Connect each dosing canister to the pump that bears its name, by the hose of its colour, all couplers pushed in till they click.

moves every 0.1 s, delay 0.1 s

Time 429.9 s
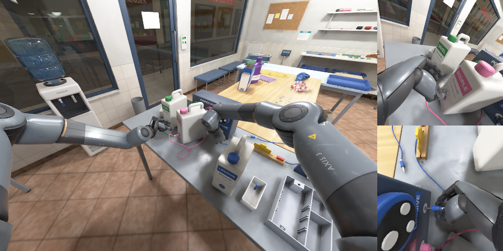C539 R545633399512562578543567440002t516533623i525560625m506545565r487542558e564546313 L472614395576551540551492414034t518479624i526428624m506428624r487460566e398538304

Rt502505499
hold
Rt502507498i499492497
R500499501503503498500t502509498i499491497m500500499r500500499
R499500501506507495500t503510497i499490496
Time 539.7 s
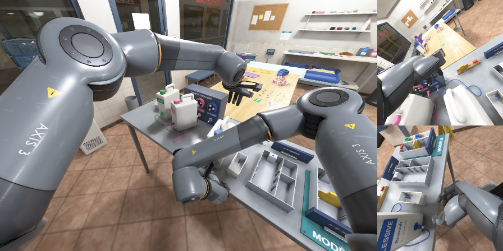C539 R526617319519558579564553445037t517520623i526573625m506573624r487540567e571537312 L550571380504600508446509416000t558410567i526423624m506418621r485424621e461511310

R504502503 L505503503 B536498439
B540498433
B541497429
L501499499 B540497430
B537497435
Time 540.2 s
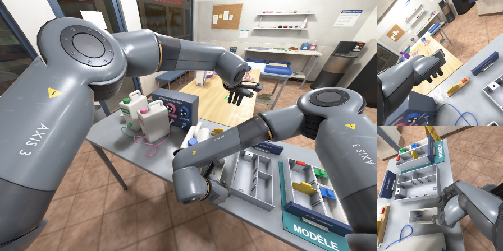C539 R526618318519559579564553445037t517520623i526573625m506573624r487540567e570536310 L550572379504600507446508416000t558410567i526423624m506418621r485424621e460511308

B533498445
L499499499 B527499456
B519499469
B510499483
R497498497 L496498497
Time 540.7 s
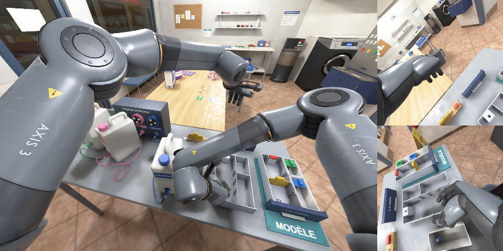C539 R526618318519559579564553445037t517520623i526573625m506573624r487540567e570536310 L550572379504600507446508416000t558410567i526423624m506418621r485424621e460511308

hold
hold
hold
hold
hold
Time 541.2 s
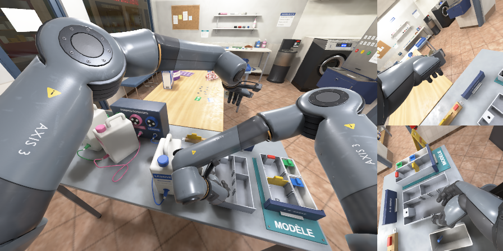C539 R526617318519559579564553445037t517520623i526573625m506573624r487540567e570537311 L549572379504600508446509416000t558410567i526423624m506418621r485424621e460511309

hold
hold
L500499499
hold
Lt503501501i500498500 B500500500
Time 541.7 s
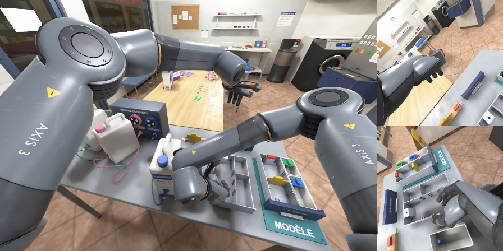C539 R526617319519559579564553445037t517520623i526573625m506573624r487540567e570537311 L549572379504600508446509416000t558410567i526423624m506418621r485424621e460511309

Lt516513513i501491502m500496501r500506498
Lt520538533i501485502m500488503r502522487
L499500499t500565548i502479500m500480503r502532468
Lt459581544i502482499m500480502r502528455
Lt440568524m500486500r501514465
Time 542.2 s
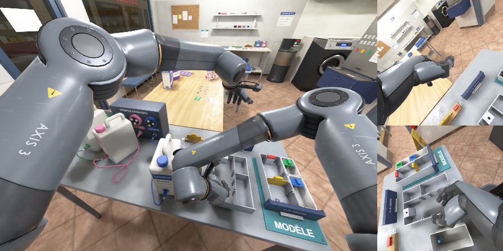C539 R526618318519559579564553445037t517520623i526573625m506573624r487540567e570536311 L549572379504600508446508416038t574457608i528403625m506403625r487453598e460511309

Lt454542506i501494499
Lr500501493
Lt492506498r500500495
L499499500t496495501i500502501m500502500r500499496
R498499500499505501500 L490499501499498501500t498486502i499506501m500508500
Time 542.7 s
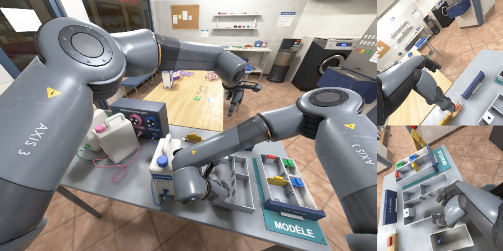C539 R526618318519559579564553445037t517520623i526573625m506573624r487540567e570536311 L549572379504600508446509416096t518513622i529396624m506393624r487460568e460511309

R495497500498512502500 L479499502497495503500t499483501i499511500m500512500
R492495501498518504500 L467498504495491504500t500487500i499512500m500512500
R490494501497522505500 L458497505494488504500t500490499i499510499m500512500
R489492501496525506500 L450498505494486504500t500493500i499511500m500512500
R488490502497528508500 L444499505493484504500t500494500i499506500m500511500e476487493
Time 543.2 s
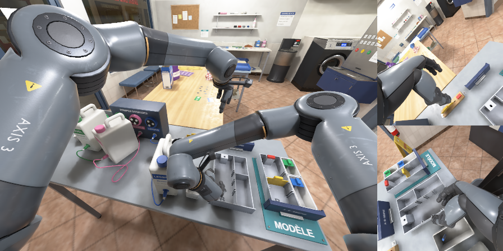C539 R523616318534563570545554429037t517520623i526573625m506573624r487540567e570539312 L536571381498600501457501410068t517493623i528410625m506408624r487460567e454508308

R488488503497529509500 L442498505493483503500i499506500m500505500e475488493
R489486504497529509500 L442499504494482502500i500501500m500501500e474490493
R489483505497529510500 L441500504495482501500t500490499i500505500m500503499r500500498e474491491
R489481505497529511500 L440500504496482501500t500499500i500501500m500501500r500501500e471494491
R488477506497528512500 L441500502497481500500t500502500i500501500m500502500r500500501e468498493
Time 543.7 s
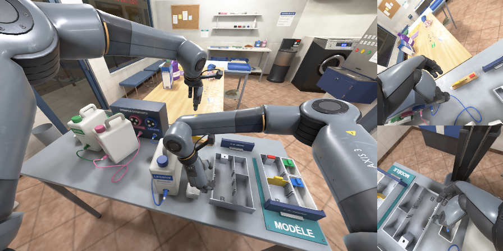C539 R518609319553575540491552415037t517520623i526573625m506573624r487540567e573542311 L504571383496599489489489401052t517486623i527418625m506417624r487460566e439502304

R487474508498527513500 L440499501498481500500r500500501e466500492
R486471510498527515500 L440499500499482500500e466501490
R484467511498526516500 L441499500500482500500e467502489
R481464514499525517500 L441498499501482500500e467504488
R477463516500525518500 L441498498502482501500e468505486
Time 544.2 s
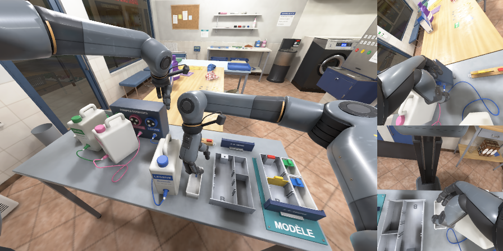C539 R509594323544589510437538432037t517520623i526573625m506573624r487540567e582542307 L471571384502599486524486404052t517488623i527419625m506419624r487460567e420502299

R472465516501526517500 L440498498502482501500e469507485
R467468517502526516500 L441498497503482501500e471508485
R464473517503526514500 L441498497503483502500e473509485
R463478517503527513500 L441498497503483503500
R465485515504524511500 L442500496503483503500
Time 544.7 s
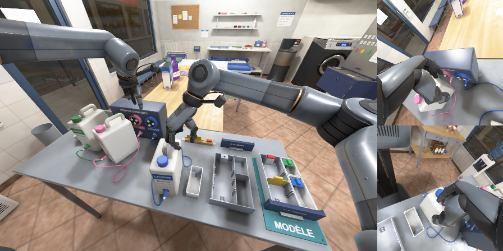C539 R492576332515599497405514473037t517520623i526573625m506573624r487540567e584540306 L438570383505600492555491417052t517488623i527419625m506419624r487460567e403506291

R468492513504521508500 L445501496503484503500e480511487
R476501509503516505500 L452502497503486503500
R483508506502511504500 L459505497502488502500
R491508503502505502500 L470507498502491502500
R498505501 L481509499501494502500
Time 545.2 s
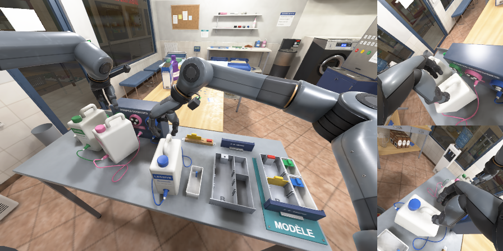C539 R477572338500600499400501509037t517520623i526573625m506573624r487540567e582537307 L410571382502600499576498435052t517488623i527419625m506419624r487460567e394510284

L491506499
R501501499500500500500 L497503500e496506500
hold
hold
hold
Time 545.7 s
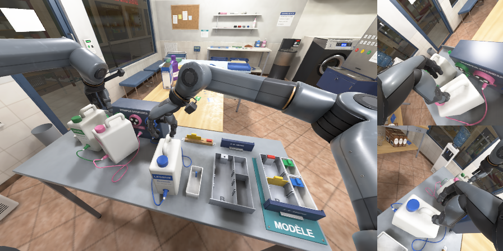C539 R476574339500600500400500510037t517520623i526573625m506573624r487540567e581537307 L404574382500600500580499439052t517488623i527419625m506419624r487460567e392513284

hold
hold
hold
Ri500501500
Rt500494501i501508502m500504501
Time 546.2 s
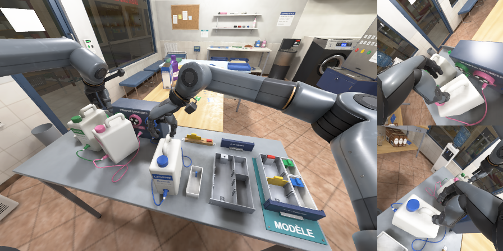C539 R476574339500600500400500510037t517520623i526573625m506573624r487540567e581537307 L404574382500600500579500439052t517488623i527419625m506419624r487460567e392513284

Rt500483502i502517502m500514502
Rt500473500i502526500m500525502
Rt500474497i502524497m500528499
Ri502516496m500520498
Rt500492498
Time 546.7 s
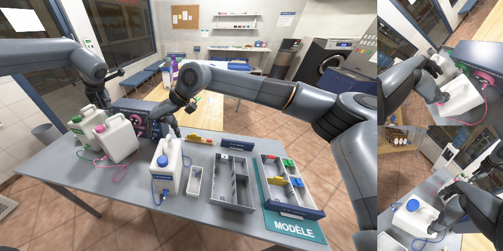C539 R476574339500600500400500510093t517492623i529602625m506601626r487540567e581537307 L404574382500600500579500439052t517488623i527419625m506419624r487460567e392513284

hold
hold
R500501500i500501500m500499500 L500501500t500499500
R500510500t500505502i500496500m500494500 L500510499
R500521499t500511502i499491500m500488500 L500521499t500488499i500505499m500505499r500500499
R500528499t500511501i499488500m500488500 L500529500t500498500i500502500m500502500r500500499
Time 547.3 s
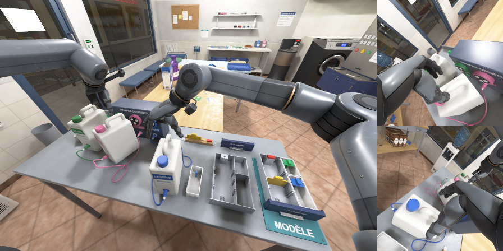C539 R476575339500600500400500510096t517488622i529602625m506605624r487540567e581538308 L404575382500600500579500439052t517487623i527419625m506419624r487460567e392513284

R500531499t500511500i499489499m500488500 L500531501t500493500i500504500m500504500
R500527500t500511500i499489500m500488500 L500527500t501481496i499511499m500510498r500500498
R500519500t500512500i499488500m500488500 L501519500t500497500i500501500m500501500r500500501
R501510499t500513500i499494500m500488500 L501509499t500507501m500498501r500500501
Rt500510500i500495500m500495500 Lt499513502
